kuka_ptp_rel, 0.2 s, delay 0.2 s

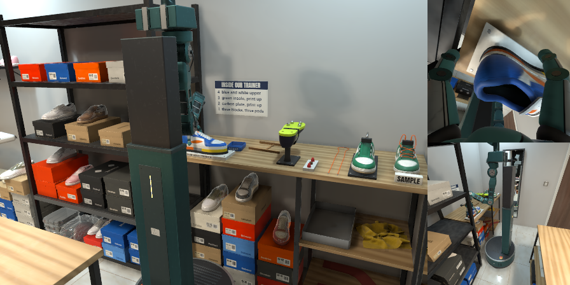R joints -17 2 117 39 -104 119, 355 152 79, 0 -2 -100, 5 -100 2, 148, tips 0 -84 153, 73 42 153, -74 43 153. Torso joints 782. Base. Camera -1141 -853 559, 84 47 -27, 48 -87 -3

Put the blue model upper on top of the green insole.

PTP_REL {A1 0.54, A2 1.95, A3 5.61, A4 2.06, A5 -2.44, A6 3.28}
